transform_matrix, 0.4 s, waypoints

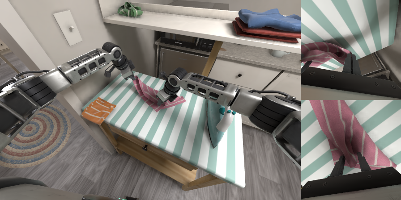R 525 6 884, 19 23 -96, 76 -65 -1, 39. L 620 188 955, 39 -22 -90, 84 49 25, 2. Base. Head 9 49. Camera 117 12 1354, 65 10 -75, 15 -99 0
right matrix: 0.627 0.756 0.188 0.525 0.721 -0.655 0.226 0.006 0.294 -0.006 -0.956 0.884; gripper: 0.039
left matrix: -0.385 0.837 0.389 0.620 0.845 0.489 -0.215 0.188 -0.370 0.246 -0.896 0.955; gripper: 0.002
base: 0.000 0.000 0.000
head: 0.151 0.849

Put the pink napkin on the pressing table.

right matrix: 0.628 0.755 0.190 0.522 0.721 -0.656 0.225 0.009 0.294 -0.005 -0.956 0.911
left matrix: -0.386 0.836 0.389 0.620 0.845 0.490 -0.215 0.188 -0.370 0.245 -0.896 0.955; gripper: 0.000
